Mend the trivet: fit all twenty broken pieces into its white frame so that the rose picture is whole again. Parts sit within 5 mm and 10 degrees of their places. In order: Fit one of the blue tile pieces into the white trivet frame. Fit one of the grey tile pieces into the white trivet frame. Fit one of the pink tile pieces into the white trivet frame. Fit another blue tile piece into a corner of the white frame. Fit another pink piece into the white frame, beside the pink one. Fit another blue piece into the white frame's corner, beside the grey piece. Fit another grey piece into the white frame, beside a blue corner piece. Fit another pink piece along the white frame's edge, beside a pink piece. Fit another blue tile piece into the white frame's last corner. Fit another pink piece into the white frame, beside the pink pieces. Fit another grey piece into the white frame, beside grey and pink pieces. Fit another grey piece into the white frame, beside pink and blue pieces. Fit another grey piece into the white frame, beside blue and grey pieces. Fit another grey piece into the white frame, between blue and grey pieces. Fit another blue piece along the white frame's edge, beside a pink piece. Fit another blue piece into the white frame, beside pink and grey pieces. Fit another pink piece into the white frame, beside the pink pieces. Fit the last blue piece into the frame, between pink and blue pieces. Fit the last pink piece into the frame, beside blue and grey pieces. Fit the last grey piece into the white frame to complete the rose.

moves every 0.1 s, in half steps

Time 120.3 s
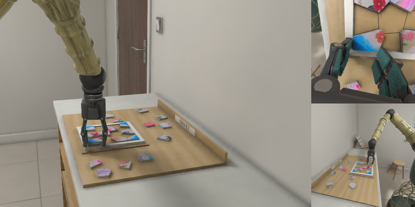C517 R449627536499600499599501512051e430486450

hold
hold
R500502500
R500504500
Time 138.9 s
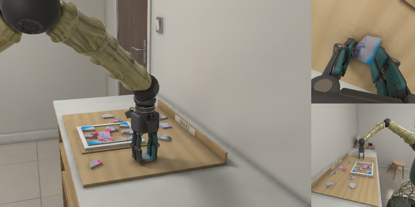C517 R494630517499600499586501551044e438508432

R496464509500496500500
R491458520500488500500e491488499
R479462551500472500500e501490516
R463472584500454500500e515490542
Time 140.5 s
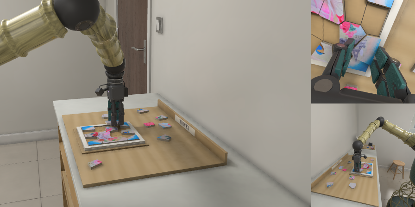C517 R463625587500600499467501595044e451511481

R500500500
hold
hold
hold
R502502501
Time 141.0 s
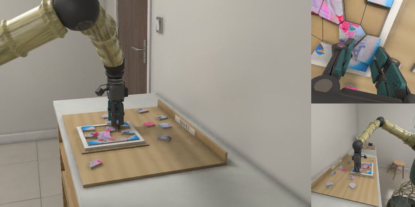C517 R463625587500600499468501595044e451511481

R502504501
R500508500
R500510500
R500508500
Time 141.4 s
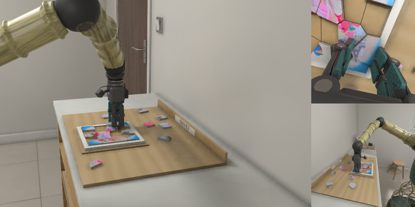C517 R463627587500600499468501595044e451512482

R500504500
hold
hold
R500500500500498500512
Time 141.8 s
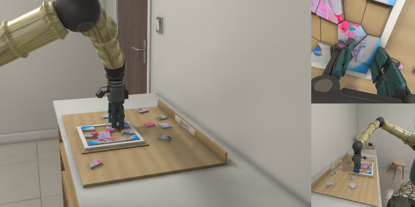C517 R463627587500600499468501595044e451512482

hold
R500500500500500500500
hold
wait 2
R498492499
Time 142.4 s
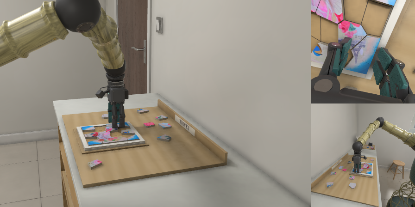C517 R463627587500600499467501594056e451512482

R499484502
R497476508
R493472520500500500496
R483478549e498496538
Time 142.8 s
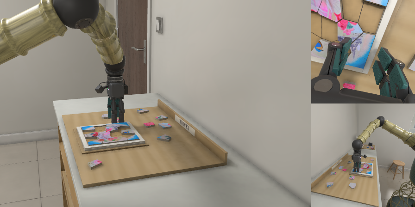C517 R462622590500600499467501594053e450510483

R471486583e499502570
R463500608500498500500e498508601
R458510622e494514616
R459516618500498500500e491518614
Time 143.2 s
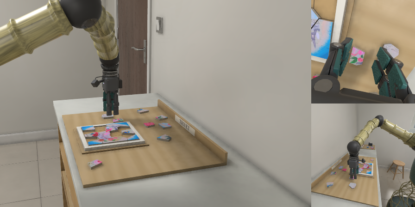C517 R454623613500600499466501594052e449511502

R465514602e490520598
R478512570
R488508538
R495504514
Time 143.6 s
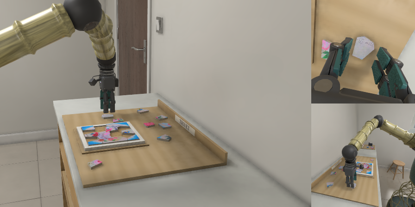C517 R449625626500600499466501594052e447514518

hold
hold
R501506498
R501514498
R500524500
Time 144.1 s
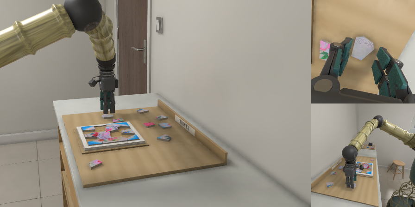C517 R449626626500600499466501594052e447515518

R500526500
R500522500
R500514500
hold
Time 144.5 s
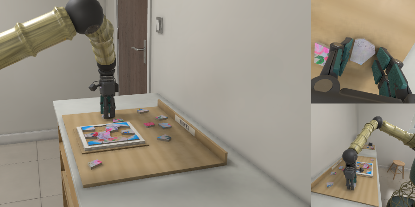C517 R449631626500600499466501594052e448517520

R498502499
R498500499500500500488
hold
hold
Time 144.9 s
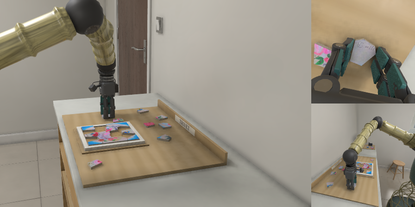C517 R449631626500600499466501594044e448517519

hold
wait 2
R499490502
R500476500e500494493
R502462494e500488483
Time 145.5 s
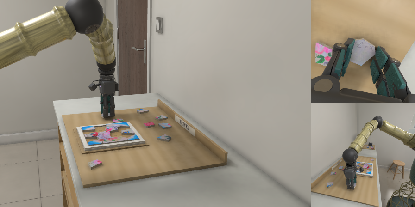C517 R449629626500600499466501594044e448516519

R507458483500498500500
R521462456500496500500
R534470431500494500500
R545486405500492500500e515494405
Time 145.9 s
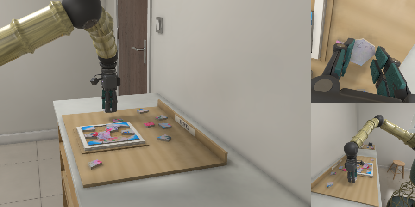C517 R453621617500600499463500593044e448512508

R551500392499490502500
R553510386499488502500
R552512388499488502500e509508396
R548512397498490499500e508512405
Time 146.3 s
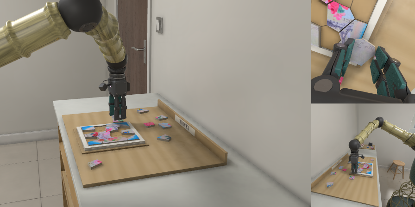C517 R465623594499600500456500590044e452513486

R542512412498492499500e504512422
R529510442e500506448
R512506469e500506473
R504502491e501504491
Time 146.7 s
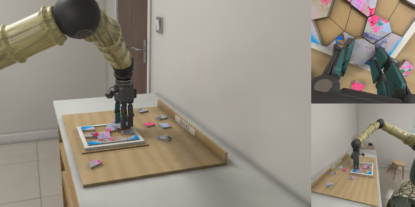C517 R471625580499600499452500588044e452515473

R501500498500498500500e500500500
Re499498502
R500498500500500500500
hold
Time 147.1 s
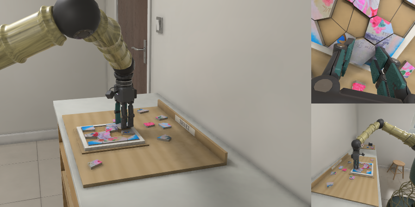C517 R472625580499600499452500588044e452515473

hold
R499502502
R499506502
R499510502
R500510500
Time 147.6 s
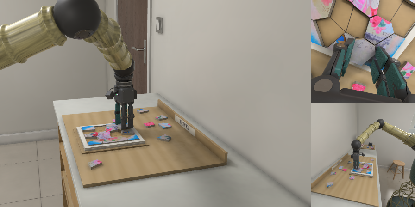C517 R472626580499600499452500588044e452515473

R500508500
R500504500
R500502500
hold
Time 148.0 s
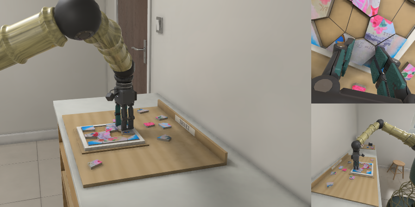C517 R472627580499600499452500588044e453516474

hold
hold
R499500502500500500512
hold
hold
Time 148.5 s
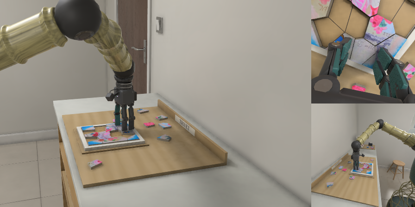C517 R472627580499600499452500588057e453516474

hold
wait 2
R500492500
R500484500
R500476507
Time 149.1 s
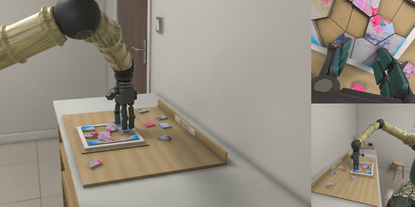C517 R472626580499600499452500588056e452515474

R503472520
R512474550500498500500e504500539
R517480580500494500500e508510569
R523492607500492500500e510520597
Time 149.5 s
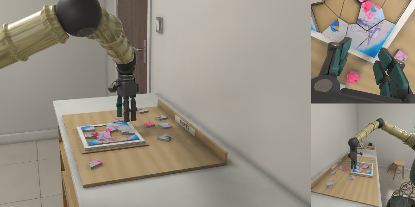C517 R474621590499600499450500587056e453515482

R526498623500492500500e508528613
R528502630500492500500e505536621
R527506632501492498500e499540624
R528512630501492498500e494546623
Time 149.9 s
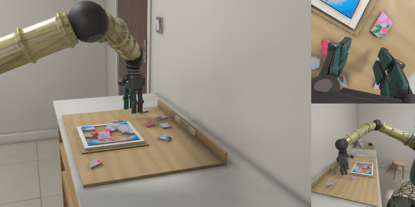C517 R479621617499600499445500584056e453522507

R530514628501494498500e489552624
R528516617501494498500e483554615
R522516601501494498500e480552601
R515512569502496497500
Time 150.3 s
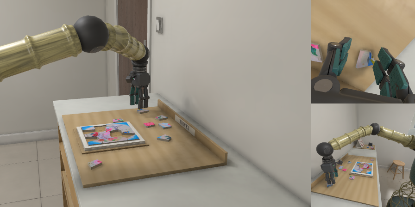C517 R484624642498600498441500581056e449534532

R509508536502498497500
R505504513
hold
hold
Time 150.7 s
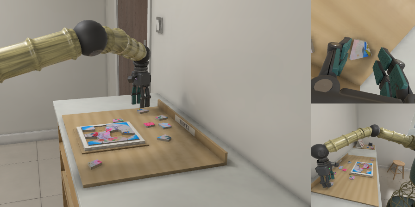C517 R486625647499600499441500580056e448537537

hold
R500506497
R500516497
R500524500
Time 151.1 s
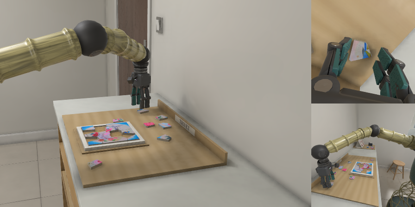C517 R485627647500600499441500580056e448537537

R500526500
R500520500
R500514500
hold
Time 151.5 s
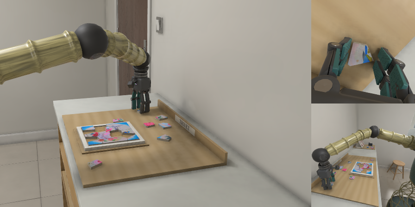C517 R486631647500600499441500580056e449539537

hold
R500500500500498500488
hold
hold
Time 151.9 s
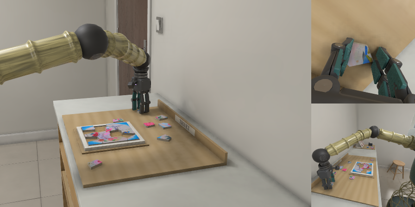C517 R486632647500600499440500580049e449539537

hold
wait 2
R497488500
R498476499
R499462492
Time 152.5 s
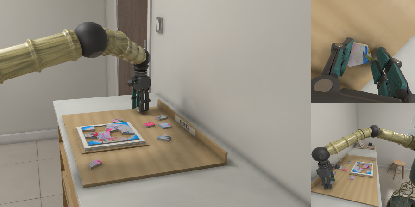C517 R485629646500600499440500580049e448538537

R497456480e503472475
R492460448500496500500e514466442
R487470415500492500500e520456412
R484484384499490502500e522454386
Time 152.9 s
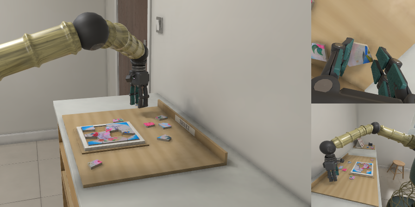C517 R484621633501600500437501578049e451530525

R480494369499488502500e521460373
R479500363499488502500e518468366
R480500361499488502500e510472368
R480502359499488502500e503476370
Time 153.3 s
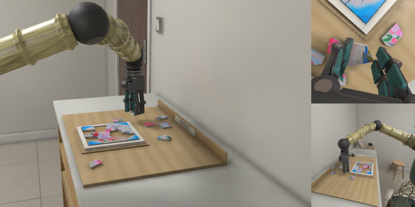C517 R480621604501600500430500572049e455522497

R478506360498488503500e499484370
R480508361498488503500e493490371
R479514363499488502500e488496372
R482514372497488500500e483500381
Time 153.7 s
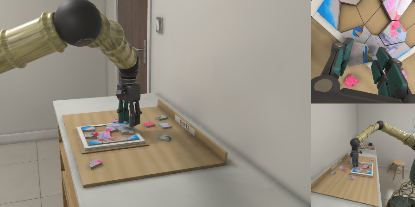C517 R476623575500600500424500565049e454519469

R482514390497490500500e482502400
R488512426497494500500e487504432
R493508461499496502500e493504465
R496504485e498502489
